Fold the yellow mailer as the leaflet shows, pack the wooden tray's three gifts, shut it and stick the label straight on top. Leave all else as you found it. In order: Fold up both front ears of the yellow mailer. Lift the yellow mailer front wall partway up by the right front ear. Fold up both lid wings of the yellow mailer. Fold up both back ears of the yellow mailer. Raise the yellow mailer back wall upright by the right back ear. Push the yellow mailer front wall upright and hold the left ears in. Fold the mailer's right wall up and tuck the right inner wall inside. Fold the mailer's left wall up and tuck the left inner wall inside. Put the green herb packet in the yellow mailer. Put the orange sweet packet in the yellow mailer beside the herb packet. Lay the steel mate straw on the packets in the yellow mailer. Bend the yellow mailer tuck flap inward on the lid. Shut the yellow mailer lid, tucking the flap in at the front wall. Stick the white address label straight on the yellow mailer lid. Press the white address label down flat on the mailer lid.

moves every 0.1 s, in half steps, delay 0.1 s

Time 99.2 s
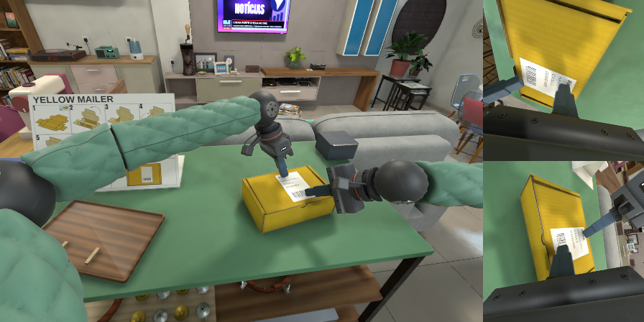C534 R548602363441562552477426563000e703563309 L535603382539592493466521592004e418556302

R578430500 L421420464e459490456
R578432503500500500535 L421426467500500500520e463492458
R580434506 L420428473
R575440505e546498452 L424432475
R548462502 L452456483
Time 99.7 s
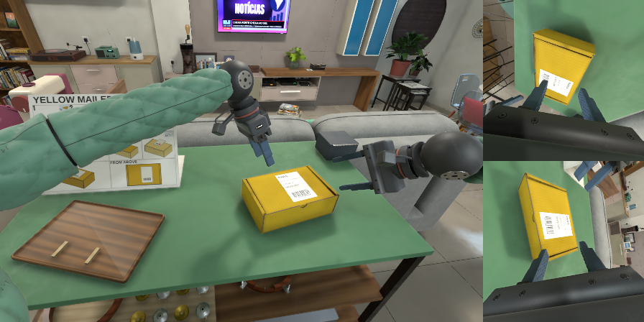C534 R566585364441562552477425562060e718559295 L516583375539592494466521592060e407552289

R518482500 L482482491
hold
hold
hold
hold
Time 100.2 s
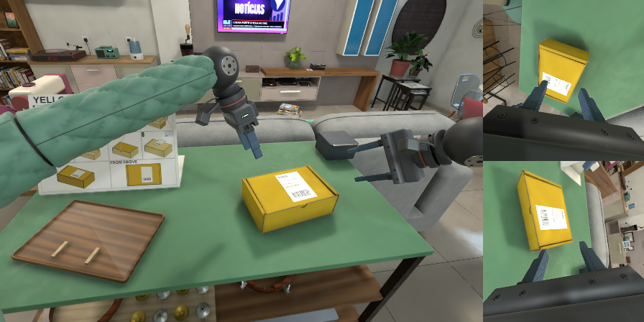C534 R572581365441562552477426563060e722558291 L510578373539592493466521592060e404552285

R501498494
R501498494 L502496496
R500498497
hold
hold
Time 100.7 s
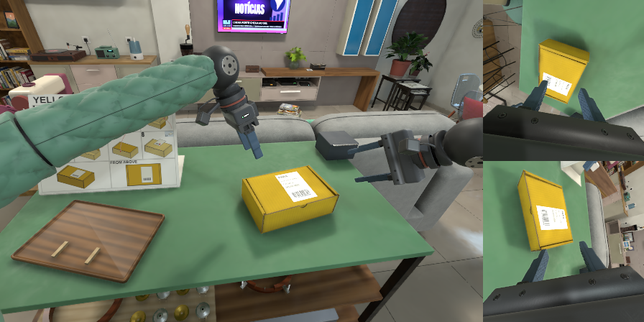C534 R572581364441562552477425562060e722558291 L510578373539592494466521592060e404552285

hold
hold
hold
hold
hold
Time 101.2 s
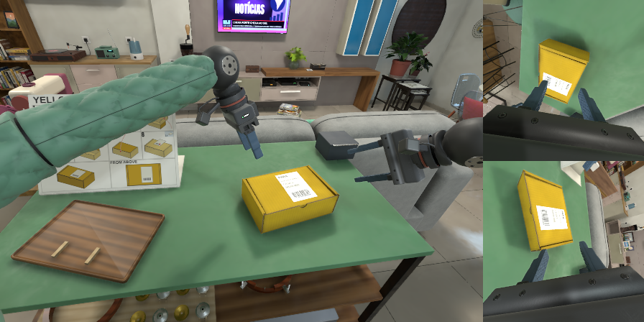C534 R572581364441562552477425562060e722558291 L510578373539592493466521592060e404552285

hold
hold
hold
hold
hold
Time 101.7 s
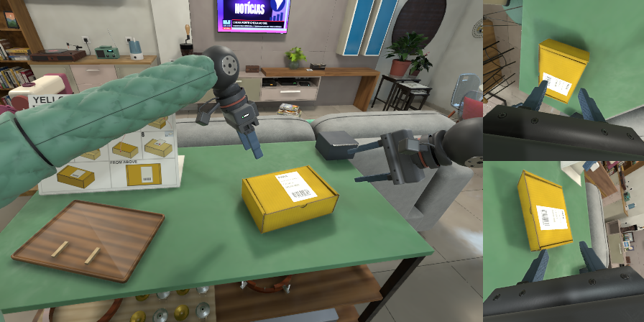C534 R572581364441562552477425562060e722558291 L510578373539592493466521592060e404552285

done
